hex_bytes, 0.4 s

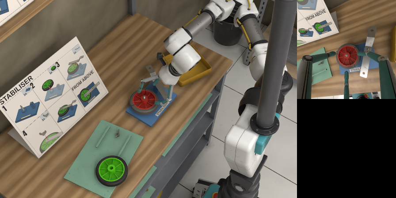R 6 1366 1001, -45 88 14, 89 42 17, 84, tips 0 -48 200, 42 24 200, -42 24 200. Camera 2287, 0 82 58, 100 0 0

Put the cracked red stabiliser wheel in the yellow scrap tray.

80E7DE8E760F7529BC9D080083F8007DC7E18008317F2800
